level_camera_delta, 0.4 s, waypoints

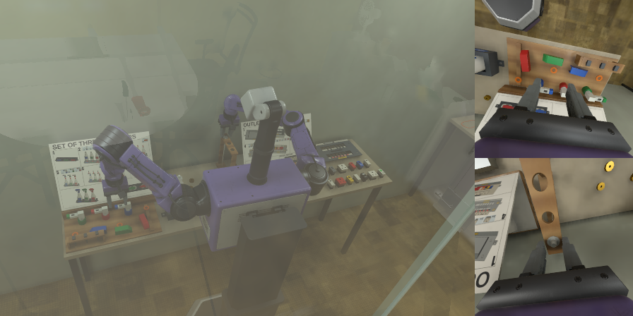R 81 1133 1496, -5 99 13, -93 0 -37, 34. L -357 1188 1027, 0 100 0, -93 0 -37, 50. Base. Camera 1361, 8 65 76, 99 -12 0

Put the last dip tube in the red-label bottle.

R500502499499500500500 L500500500 B500500500
